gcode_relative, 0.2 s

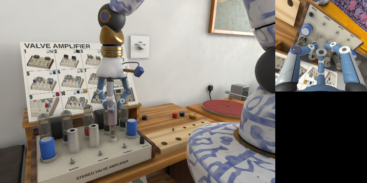R 392 272 975, 1 2 -100, -1 100 2, 23, tips 0 -19 146, 17 10 146, -17 10 146. Base. Camera -84 456 1151, 84 -48 -25, -49 -87 1

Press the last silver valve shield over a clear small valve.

G91 G1 X0.2 Y0.0 Z-12.8 A0.0 B0.0 C0.0 S7.9
M100 (thumb) 0.0 1.0 -0.1
M100 (index) -0.8 -1.2 -1.0
M100 (middle) 1.3 -0.7 -0.2
